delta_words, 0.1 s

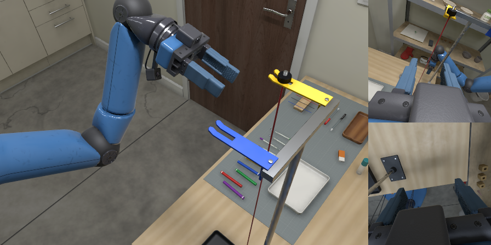R 272 836 163, 0 100 0, 73 0 -68, 94. L 51 381 452, 75 34 -57, -56 -13 -82, 47. Camera 1097, -4 73 68, 100 6 0

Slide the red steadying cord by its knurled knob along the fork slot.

R right 0 L right 18 up 45 near 19 cw 4 tipright 6
